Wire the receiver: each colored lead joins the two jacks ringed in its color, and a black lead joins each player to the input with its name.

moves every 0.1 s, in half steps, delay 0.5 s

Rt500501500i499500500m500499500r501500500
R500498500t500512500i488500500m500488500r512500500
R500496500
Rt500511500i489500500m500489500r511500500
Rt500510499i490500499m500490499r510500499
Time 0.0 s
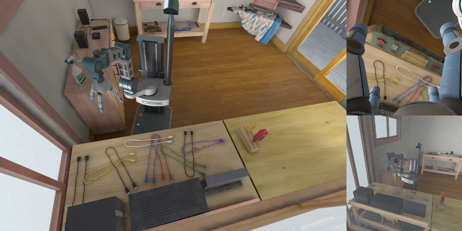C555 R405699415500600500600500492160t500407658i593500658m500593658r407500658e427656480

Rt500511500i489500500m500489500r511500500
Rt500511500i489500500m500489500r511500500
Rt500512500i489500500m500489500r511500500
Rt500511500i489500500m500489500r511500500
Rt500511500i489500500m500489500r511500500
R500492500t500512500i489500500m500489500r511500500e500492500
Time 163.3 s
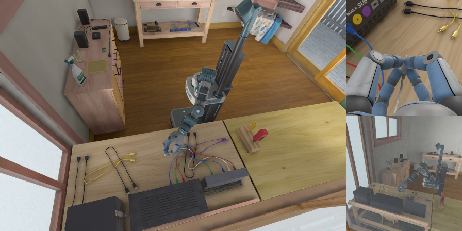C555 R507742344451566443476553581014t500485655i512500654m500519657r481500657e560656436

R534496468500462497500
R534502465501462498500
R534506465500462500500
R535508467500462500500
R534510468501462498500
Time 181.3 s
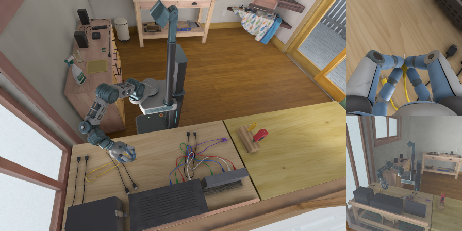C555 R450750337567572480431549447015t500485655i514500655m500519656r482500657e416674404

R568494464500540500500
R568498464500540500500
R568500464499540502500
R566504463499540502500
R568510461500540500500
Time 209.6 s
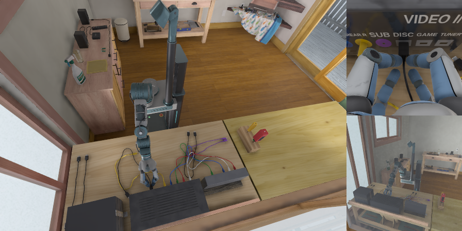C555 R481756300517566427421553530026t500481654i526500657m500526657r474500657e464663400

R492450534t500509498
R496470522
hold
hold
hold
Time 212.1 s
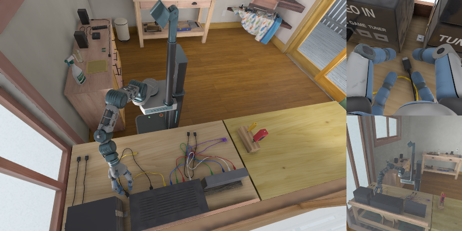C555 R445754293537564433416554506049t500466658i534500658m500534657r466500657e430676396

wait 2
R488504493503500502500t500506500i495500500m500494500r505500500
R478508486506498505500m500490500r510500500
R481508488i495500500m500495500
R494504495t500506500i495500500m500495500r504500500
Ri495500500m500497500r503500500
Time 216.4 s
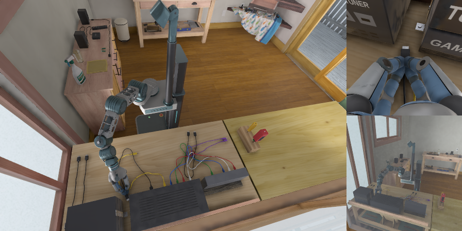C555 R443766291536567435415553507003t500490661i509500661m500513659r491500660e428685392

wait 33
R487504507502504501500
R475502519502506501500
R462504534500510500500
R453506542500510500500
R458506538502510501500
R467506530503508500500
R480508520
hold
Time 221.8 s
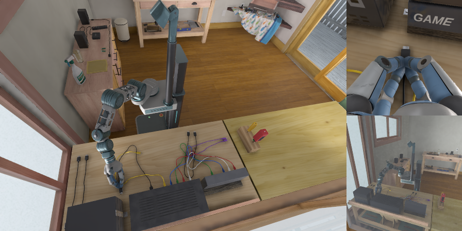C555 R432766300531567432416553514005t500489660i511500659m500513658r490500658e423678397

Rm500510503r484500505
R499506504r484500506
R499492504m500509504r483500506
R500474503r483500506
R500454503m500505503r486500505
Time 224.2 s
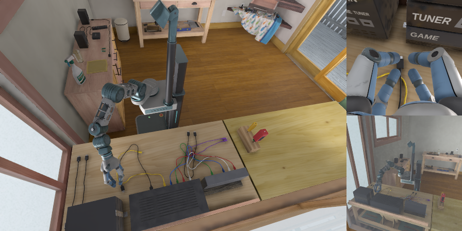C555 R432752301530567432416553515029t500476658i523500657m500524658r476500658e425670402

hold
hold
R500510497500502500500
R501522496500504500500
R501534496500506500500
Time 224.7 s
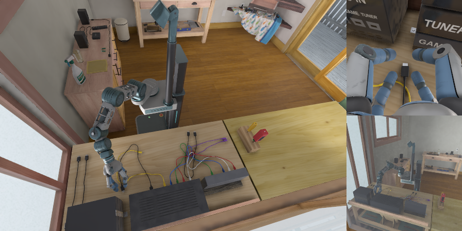C555 R437754297536564433416554506048t500466658i534500657m500534658r466500658e424675399

R500538497
R500534497500504500500
R498526499t500506500i494500500m500494500r506500500
R500516500500500500500t500512500i488500500m500488500r512500500
R499510502
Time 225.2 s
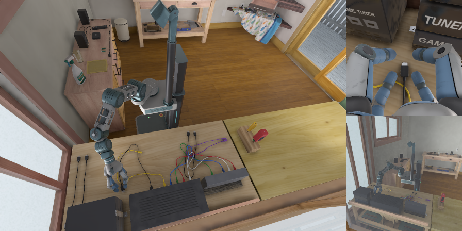C555 R437757297535564432416554507049t500466658i534500657m500534658r466500658e425676398

R500508500t500504498i495500498m500495498r505500498
Rt500505498i493500497m500492497r508500497
R500506500t500504498i494500498m500492497r508500497
R500506500
Rt500502500
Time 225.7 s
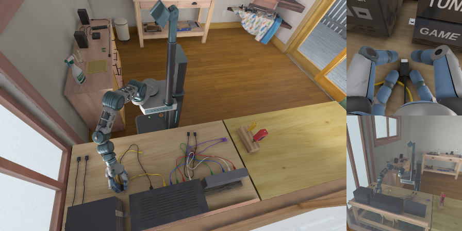C555 R437764296534564431416554509031t500476658i525500657m500526658r474500658e425680395

R500506500
hold
hold
R500482500
R500460500
R502444501
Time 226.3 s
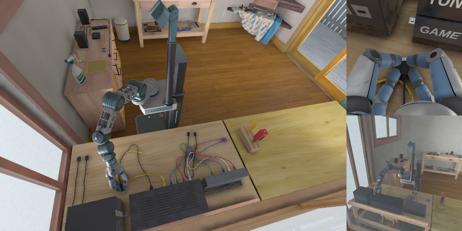C555 R437765296534564431416554509024t500481656i518500655m500524657r476500657e424680395

R502448501
R500468500
Rt500497502i504500503m500497500r503500500
hold
Rt500497501i504500502m500496500r504500500
Rm500495499r505500499
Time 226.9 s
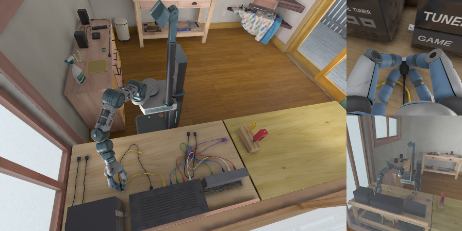C555 R437756296534564431416554509024t500481656i518500655m500524658r476500657e426675398

Ri501500500m500494498
R496488499500504500500r506500498
R488466499498508499500m500493497
R480442500497514498500r507500497
R473424499496518499500m500493497
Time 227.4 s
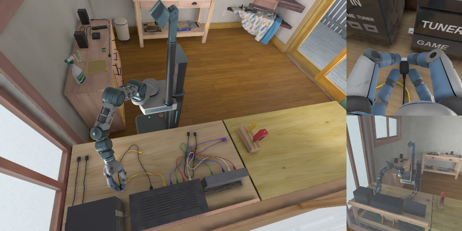C555 R437754296534564432416554509028t500478657i522500658m500525659r475500659e426674398

R471414498496520499500m500492497r508500497
R472412497496522499500r508500497
R474422498497520498500r509500496
R478436499498516499500m500491496
R484458498499510502500
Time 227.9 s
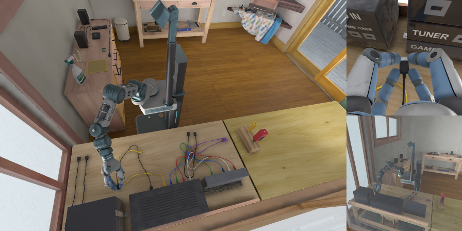C555 R434746296530563428418555514027t500478657i522500658m500524659r475500659e427671401

Rm500490496r509500496
R498496499500502500500m500490496r510500496
Rr510500495
Rm500490495r511500495
Rm500489495
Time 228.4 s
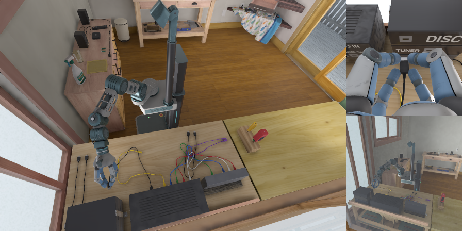C555 R427726295518561423422556526027t500478657i522500658m500524658r476500658e431661409

hold
R501500496r511500495
R503500487m500488495r512500495
R507500475
R509500469
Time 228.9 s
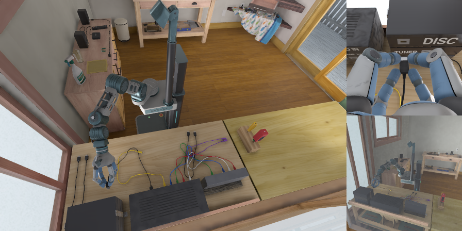C555 R426725295517561422422556527027t500478657i522500658m500524658r476500658e431660409

R509500469m500487495r513500495
R507500475m500487494
R504498485
Rm500486494r513500494
R500498500r514500494
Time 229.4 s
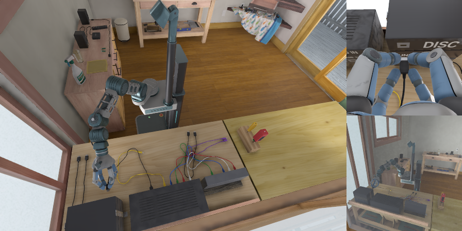C555 R427725290517561422422556527027t500478657i522500658m500524658r476500658e432662406

Rm500486494
hold
R501500498m500485494r515500493
R502500491
R503500487
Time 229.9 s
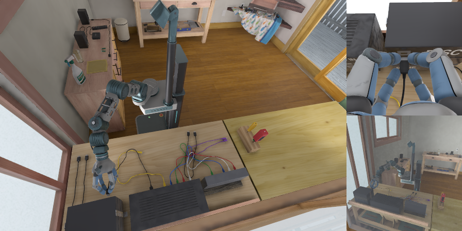C555 R428725287517561422422556527027t500478657i522500658m500524658r476500658e432665404

R503502487m500484493
R503500490r516500493
R503500492
R502500494
R501500496498498499500m500483492
Rr517500492
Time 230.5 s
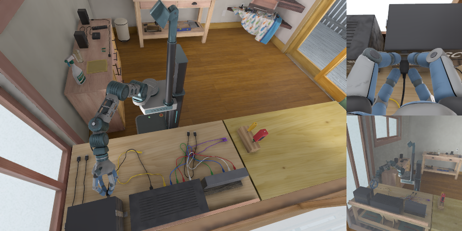C555 R429725285517561422422556527026t500478657i522500658m500524658r477500658e432666402

hold
Rm500483492
hold
Rm500482492r518500492
R503498500493500500500
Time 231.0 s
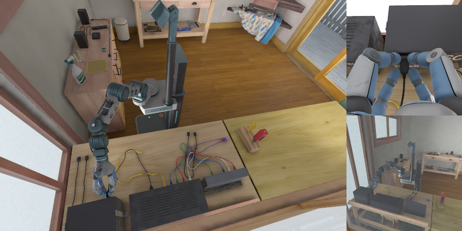C555 R429726284517560422422557527026t500478657i522500658m500523658r477500658e432667401

R502500501484500498500
R501500498481498495500
R502502497482498497500m500481491r519500491
R505500494487498497500
R508500489
R511500486
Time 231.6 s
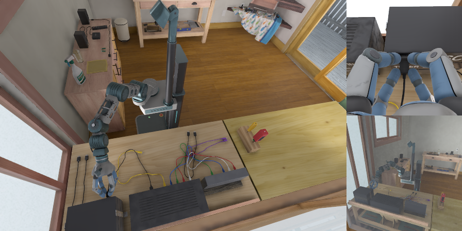C555 R429725284518558420422558525026t500478657i522500658m500523658r477500658e432667401

R513500483
R513500483m500480491r520500491
R516500482
R518502483
R518502483r520500491
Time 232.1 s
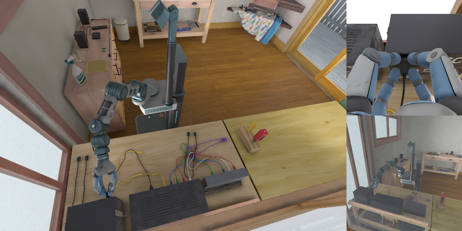C555 R429726283519549415423562518026t500478657i522500658m500523658r477500658e430667402

hold
R518502483m500479490
Rr521500490
Rt500493500i507500500m500487492r513500492
R514502488m500488492r512500492
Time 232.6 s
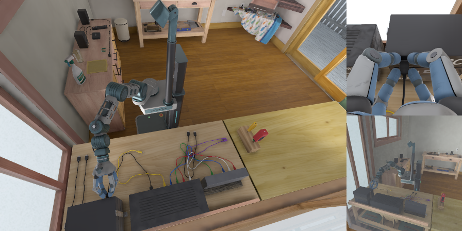C555 R430725282519550415423561519026t500478657i522500658m500523658r477500658e431668401

R510502490t500493500i507500500m500489492r510500492
R506502495t500495501i506500501m500490494r509500494
R504502498t500495501i506500501m500491495r509500495
R502502501t500498501i506500501m500492496r508500496
R500502507i506500501m500492496r507500497
R495502526t500501500i501500500m500493497r505500497
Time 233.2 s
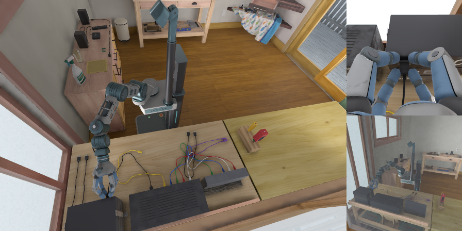C555 R430725282519550415423561519030t500474657i525500657m500524656r477500656e431668401

R489496547503500500500i499500500m500494498r504500498e501470528
R482480559512502501500i498500500m500495499
R487462550521500506500m500504502r495500503
R491460541526500505500i499500500m500509504r492500504
R491462536526500505500m500509504r491500504
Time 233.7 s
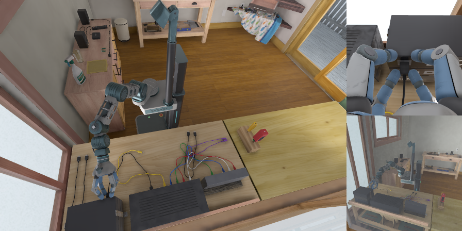C555 R430726282520549415423562517036t500469658i531500657m500524655r476500655e431667402

R495476524
hold
Rm500502500
hold
Rt500502500i499500500m500498500r501500500
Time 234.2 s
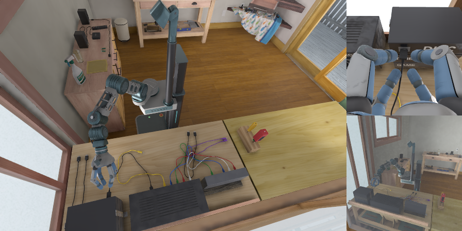C555 R427720294518558421422557524034t500470658i530500657m500523655r476500655e432659410

R501508496502500501500t500505500i495500500m500495500r505500500
R503520487t500505500
R506536479503500500500t500501500i499500500m500498500r501500500
R507546478503500500500t500506498i491500497m500491497r508500497
R506546479t500501500i498500500m500499500r501500500
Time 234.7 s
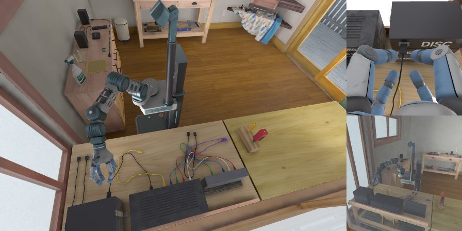C555 R426718297517564425421554528040t500470658i530500657m500529657r471500657e433658412

R505536484
R504528488m500503501
R502520491t500501500i500500501m500500501r499500501
R502516494t500505500i496500500m500496500r504500500
R501510496i495500500r504500500
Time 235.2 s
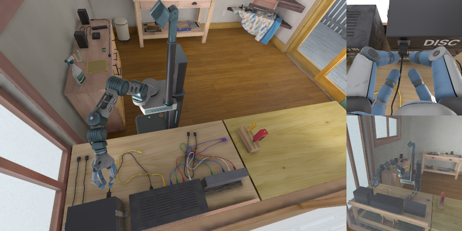C555 R427726293517566427421554530027t500476657i524500656m500522657r477500656e432661407

Rt500505500i495500500m500495500r505500500
R501502498t500501499i499500499m500499499r501500499
R501500496t500506497i491500496m500491496r509500496
R502500491t500512494i483500491m500483491r517500491
R504498488t500516492i477500487m500477487r522500488
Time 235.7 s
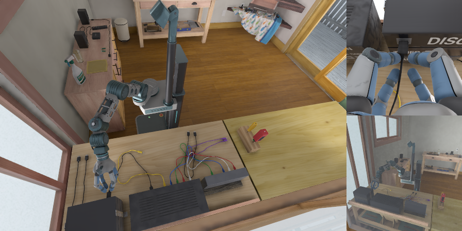C555 R428732290517566426421554529022t500479658i521500657m500521657r479500657e432666403

R508498486t500517491i475500485m500479487r520500488
R512496484t500515492i476500486m500484490r516500490
R521496483t500512494i478500487m500486492r514500492
R523496480t500510495i479500488m500488493r513500493
R524498478i480500488r512500493
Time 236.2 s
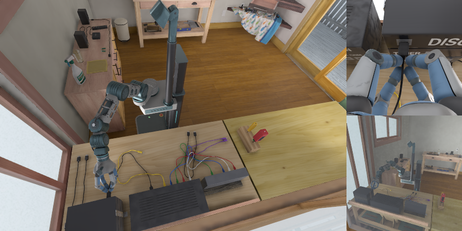C555 R428732289517566426421554530007t500483656i517500656m500510653r489500653e432666402

R524498478t500508496i480500489m500489493r511500493
Ri481500490m500490494r511500494
Rr510500494
Rt500507497
hold
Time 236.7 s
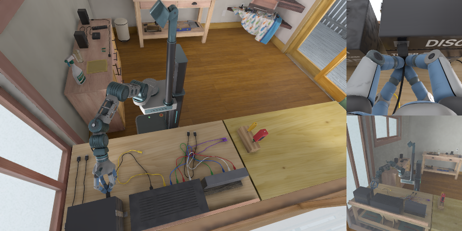C555 R427732288515566427422553532002t500487654i517500656m500509653r490500653e433667401

hold
R527500478
R528500476
hold
R529500475
hold
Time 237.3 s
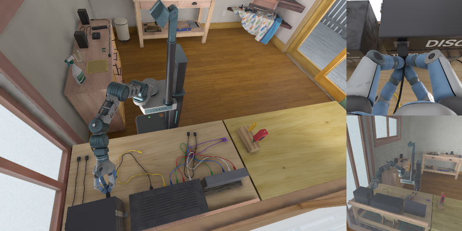C555 R427731288515566427422553532003t500487654i517500656m500509653r490500653e433667401

hold
R527502475i482500490
R519502482t500505498i485500492m500494496r507500496
R512502491t500497501i495500497m500504501r497500501
R506502495t500489503i506500500m500514504r487500504
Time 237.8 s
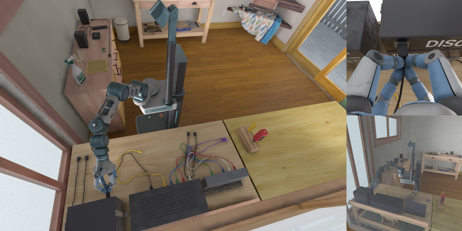C555 R427731288515566427422553532003t500487654i517500656m500509653r490500653e433667401

R504498498t500487503i509500501m500516504r485500504
R504478495t500486504i510500501m500514503
R505458496t500485505i510500502r493500502
R500448513t500484506i504500501m500503501
R493456535t500495502i500500501
R484458548497500500500t500502499
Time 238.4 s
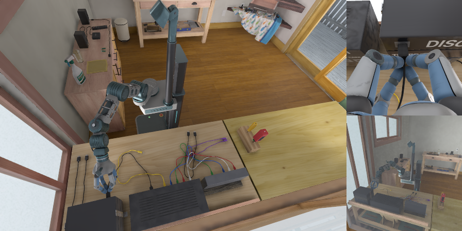C555 R428731288516566426421554531008t500485654i518500656m500513654r486500654e433667401

R487462543t500505499i499500500
R496478525498500499500t500504499
R501492508
R504500501
hold
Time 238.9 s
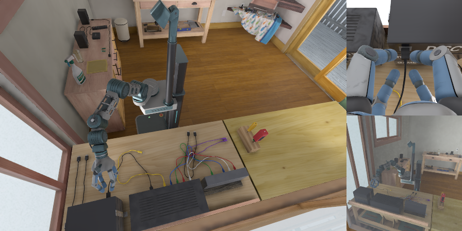C555 R428723291517566426421553529039t500468659i528500658m500527657r474500658e433662406

hold
hold
R497510513500490500500t500498500i501500500m500501500r498500500
R495522529500482500500
R490534543500476500500
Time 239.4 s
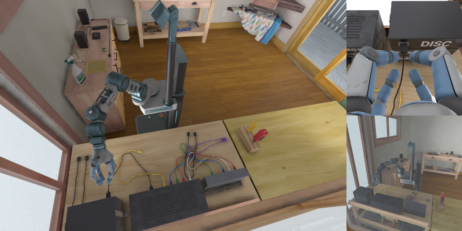C555 R426718297517564425421554529034t500474658i527500658m500527658r474500658e432658412

R491540551502470501500m500501500
R493542552503468500500
R492544554503466500500
R492542554500466500500
R491542551500468500500
